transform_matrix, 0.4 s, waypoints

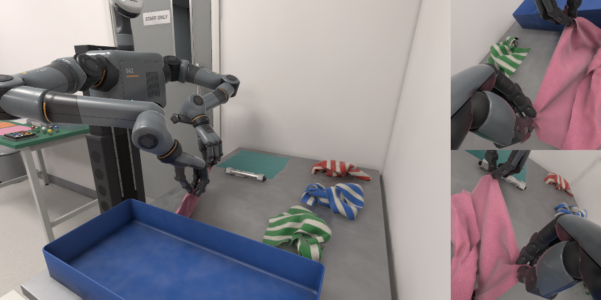R 529 -248 924, 1 2 -100, 39 92 2, 0, tips 18 45 120, 24 58 124, 6 56 123, -13 52 121. L 461 -49 926, 1 -1 -100, -93 37 -1, 0, tips 16 -45 121, 24 -57 124, 6 -57 124, -13 -52 121. Base. Camera 920 -754 1260, -45 83 -32, 88 48 0
right matrix: -0.922 0.388 0.006 0.529 0.388 0.921 0.021 -0.248 0.003 0.022 -1.000 0.924; gripper: 0.000; thumb: 0.018 0.045 0.120; index: 0.024 0.058 0.124; middle: 0.006 0.056 0.123; ring: -0.013 0.052 0.121
left matrix: -0.373 -0.928 0.009 0.461 -0.928 0.373 -0.008 -0.049 0.004 -0.011 -1.000 0.926; gripper: 0.000; thumb: 0.016 -0.045 0.121; index: 0.024 -0.057 0.124; middle: 0.006 -0.057 0.124; ring: -0.013 -0.052 0.121
base: 0.000 0.000 0.000

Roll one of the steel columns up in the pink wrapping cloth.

right matrix: -0.921 0.388 0.008 0.543 0.388 0.921 0.021 -0.228 0.001 0.023 -1.000 0.925; gripper: 0.001; thumb: 0.020 0.059 0.114; index: 0.023 0.044 0.118; middle: 0.006 0.052 0.121; ring: -0.013 0.053 0.121
left matrix: -0.372 -0.928 0.009 0.473 -0.928 0.372 -0.007 -0.030 0.003 -0.011 -1.000 0.925; thumb: 0.020 -0.062 0.113; index: 0.023 -0.045 0.119; middle: 0.006 -0.051 0.122
